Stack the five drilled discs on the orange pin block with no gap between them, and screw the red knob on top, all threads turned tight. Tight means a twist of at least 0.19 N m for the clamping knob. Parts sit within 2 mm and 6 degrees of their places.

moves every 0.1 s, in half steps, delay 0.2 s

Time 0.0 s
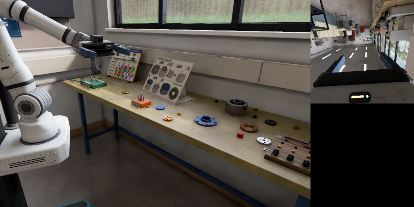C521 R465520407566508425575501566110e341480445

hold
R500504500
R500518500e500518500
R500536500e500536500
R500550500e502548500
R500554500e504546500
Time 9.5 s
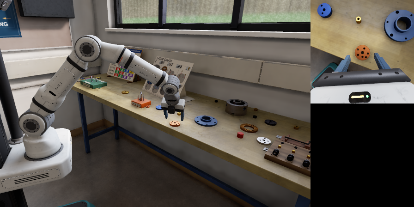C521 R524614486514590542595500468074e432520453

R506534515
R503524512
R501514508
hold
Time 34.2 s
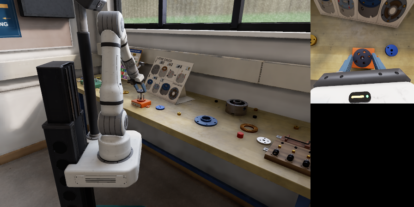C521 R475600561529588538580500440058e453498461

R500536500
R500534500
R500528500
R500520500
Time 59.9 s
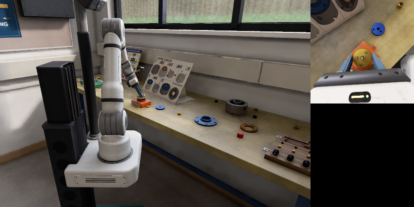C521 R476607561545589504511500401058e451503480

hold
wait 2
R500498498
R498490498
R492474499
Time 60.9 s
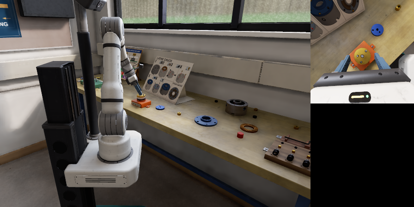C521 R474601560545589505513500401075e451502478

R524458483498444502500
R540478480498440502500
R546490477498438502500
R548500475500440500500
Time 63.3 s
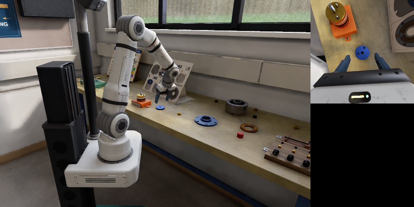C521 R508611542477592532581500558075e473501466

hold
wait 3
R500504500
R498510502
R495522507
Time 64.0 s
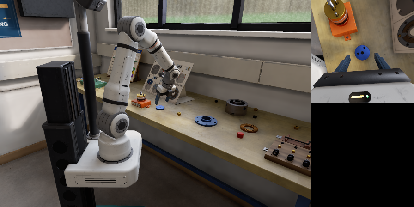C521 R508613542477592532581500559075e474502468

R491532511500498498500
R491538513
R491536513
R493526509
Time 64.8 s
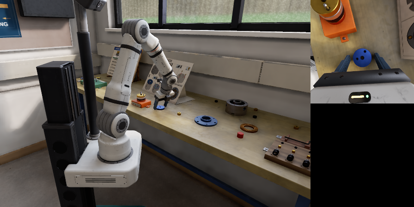C521 R506622545477592531581500559075e477504474

hold
R500500500500500500473
hold
hold
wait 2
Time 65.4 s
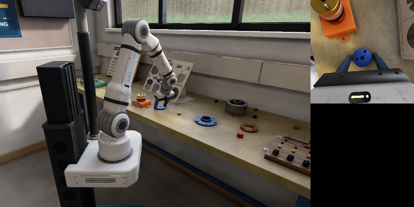C521 R506622545477592532581500559065e477504474

hold
R500498500
R500494500
R500482500500504500500
R500462500500508500500
R498450500500518500500
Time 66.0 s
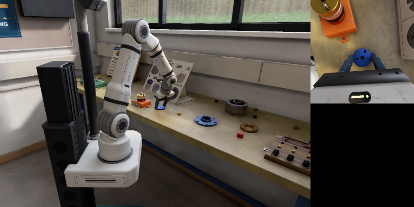C521 R506622545477592531581500559058e477504474

R498446500500534500500
R496448502500550500500
R494450505500558500500
R491452507500562500500
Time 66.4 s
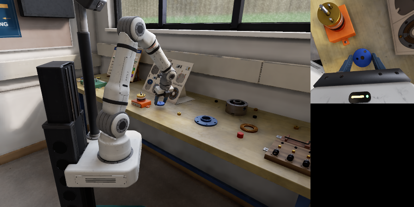C521 R506614545481592534588500548058e472501468

R489454507500562502500
R487456507502560502500
R487460507502556500500
R485464510500552500500
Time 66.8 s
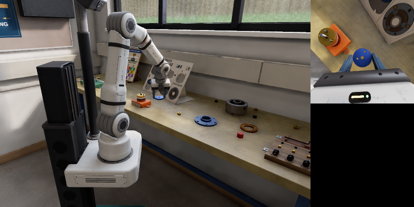C521 R504605546497592538600500509058e463498460

R483466510500550500500
R481468510500550502500
R479468510502550502500
R477470513500552500500
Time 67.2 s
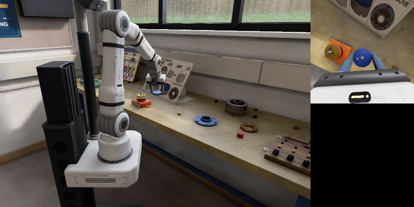C521 R501597548511592537596499472058e458497454

R473474515500554500500
R470476517500558500500
R468478518502560502500
R464478518502562502500
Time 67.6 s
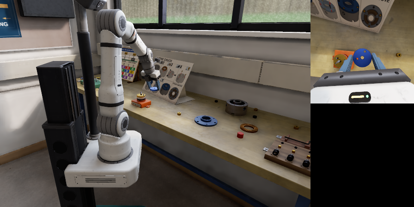C521 R496592551524592531580499440058e456497453

R462482520502564500500
R458486521500566500500
R458490521500564500500
R460494520500562502500
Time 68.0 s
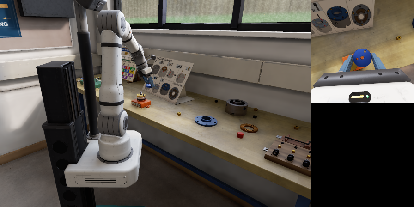C521 R489588554534592519548500412058e455497459

R462498518500556500500
R468508518500548500500
R473520513500536500500
R485524508502522500500
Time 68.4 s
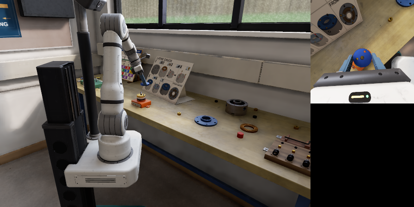C521 R481587558539592502507499400058e454500470

R492518503
R498508500
R500502500500500502500
hold
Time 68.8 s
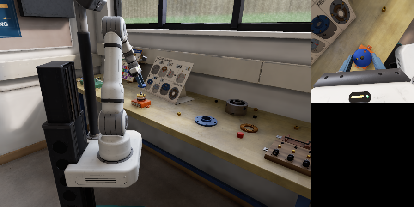C521 R478591560539592496489500401058e453502476

hold
hold
hold
R498504498
R496512498
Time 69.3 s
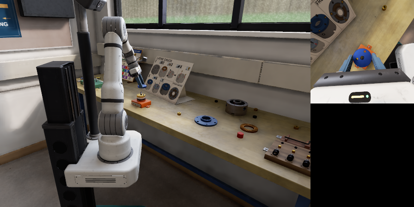C521 R478591560539592496489500401058e453502477

R492528499498500498500
R488540501
R490542501
R496534500
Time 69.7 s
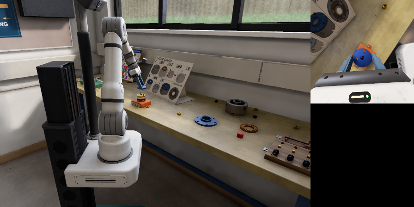C521 R477594560539592495489500401058e453502478

R500528500
R500524500
R498518500
R500512498
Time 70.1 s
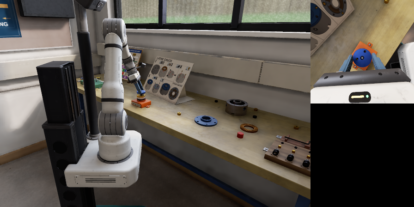C521 R476602560539592495489499401058e453504481

hold
R500500500
hold
hold
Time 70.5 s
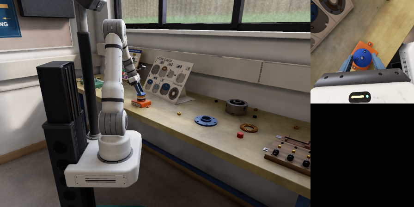C521 R476605560539592495489499401058e453504483

R500502500500500500516
hold
hold
hold
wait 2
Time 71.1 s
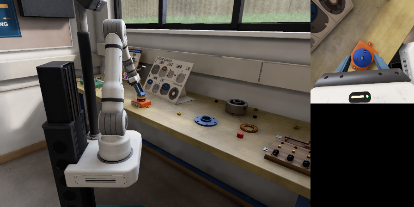C521 R476605560539592495489499401074e452504483

R500496500
R498492500
R496482500
R494464501
R505448493500496500500
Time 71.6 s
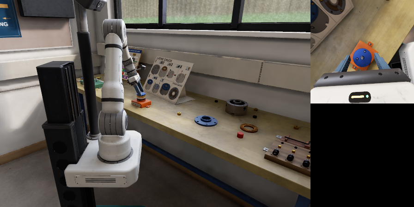C521 R475604560539592495489499401074e452504482

R530440483500492502500
R565448467500480504500
R596464456499466506500
R613480444499454508500
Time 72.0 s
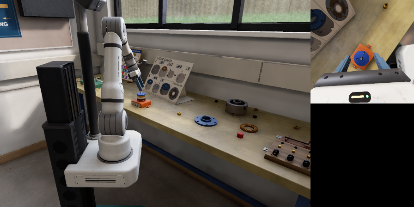C521 R479594558539592497493499400074e453502477

R620490439499448508500
R616496437499446508500
R608498438497448508500
R602500439495450507471
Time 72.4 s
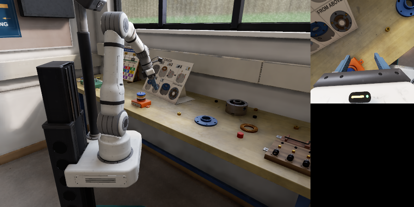C521 R501590547532594508525500403074e457498463

R598500437495452507500
R593502434495452507500
R593502432495450507500
R595504429492448505500
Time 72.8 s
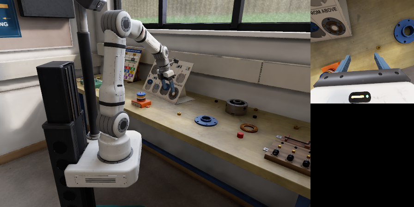C521 R521590535522596515556500417068e460497456

R599504425492448505500
R600506419492446505500
R603508412490442503500
R605510408490440503500
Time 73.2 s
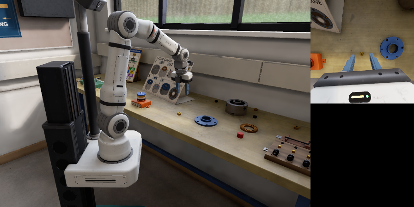C521 R541591521512598517581500442045e466498455

R604510404488442503500
R602510401488442501500
R598514399488440499500
R596516397488440499500
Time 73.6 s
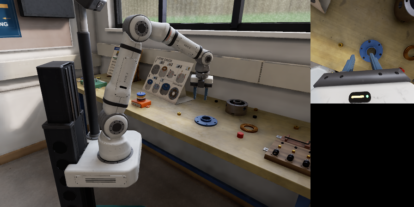C521 R562593502502599514598501478045e480501457

R593520395488442499500
R591524394488442497500
R587530392489442495500
R581538397489448495500
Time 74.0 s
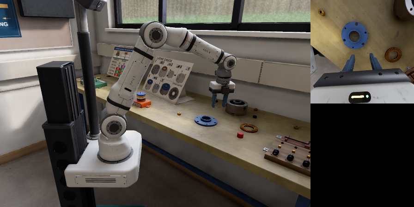C521 R581596482498600507598501519045e496507455

R570546406491458495500
R554552426494472497500
R533552452496484498500
R518542476
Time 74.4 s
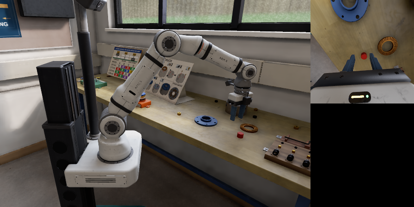C521 R597604462499600502587500550045e509514451

R507526491
R502512498
hold
hold
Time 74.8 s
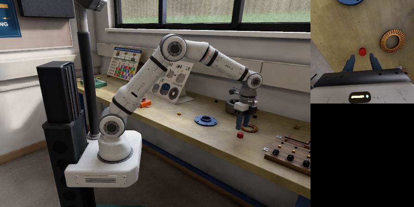C521 R601612457499600500584501554045e515518449

hold
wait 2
R500502500
R500508500
R500524502500500498500
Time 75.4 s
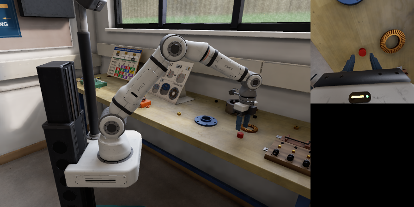C521 R601612457499600500584501554045e515518449

R500536502
R500542502
R500538500
R500526500
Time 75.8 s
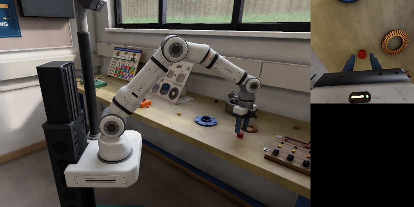C521 R601617457500600500584500554045e516519449

R500516500
hold
hold
hold
